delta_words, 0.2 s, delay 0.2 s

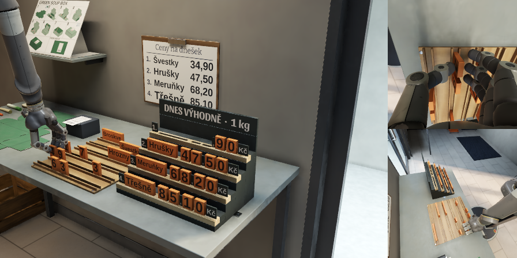R -578 601 1429, 10 98 15, 57 -18 80, 19, tips 0 -6 173, 30 39 178, 0 36 178, -30 37 178. Camera 1517, 0 34 94, 100 0 0

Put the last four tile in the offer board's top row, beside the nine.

R down 2 tipaway 0 close 1t500500501i500500501m500500500r500500500
